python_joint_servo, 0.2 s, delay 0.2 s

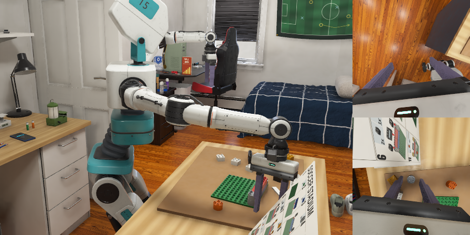R joints 94 64 -102 46 -90 88 -68, 459 -651 61, -9 -11 -99, -77 64 0, 58. L joints -34 132 37 79 124 -92 15, 478 402 267, 0 0 -100, 0 -100 0, 128. Torso joints 309. Base. Camera 87 -1510 610, 10 96 -28, 99 -10 1
right.servo_j([1.641, 1.116, -1.781, 0.807, -1.576, 1.537, -1.191])
right.gripper.move(0.058)
left.servo_j([-0.589, 2.307, 0.645, 1.382, 2.168, -1.602, 0.262])
left.gripper.move(0.128)
torso.move(0.309)
base.move(0.000, 0.000, 0.000)

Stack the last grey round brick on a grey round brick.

right.servo_j([1.607, 1.114, -1.780, 0.809, -1.567, 1.505, -1.193])
right.gripper.move(0.048)
